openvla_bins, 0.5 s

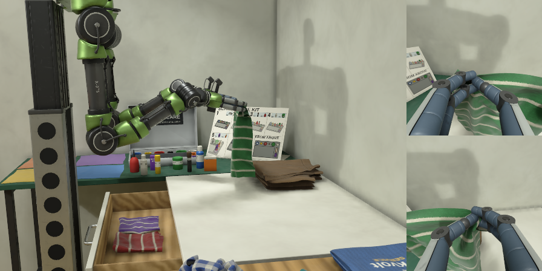R 152 -113 1708, 97 19 17, 14 17 -98, 0, tips 0 -1 142, 12 3 146, -12 10 144. L 127 -143 1879, 97 19 17, 14 17 -98, 0, tips 0 4 144, 12 -5 146, -12 3 144. Base. Camera 1326, -2 -99 -17

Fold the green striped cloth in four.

128 128 128 128 128 128 0 128 128 128 128 128 128 128 128 128 128 128 128 128 128 128 1 128 128 128 128 128 128 128 128 128 128 128 128
